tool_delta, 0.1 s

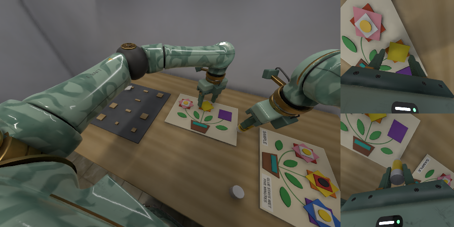R 260 304 225, -2 96 26, 95 -7 31, 29. L 172 374 400, 1 100 0, 92 -1 38, 64. Base. Head 32 49. Camera 413, 0 75 66, 100 0 0

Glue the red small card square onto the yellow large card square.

R500500500500500500490 L510475483500500504484 B500500500
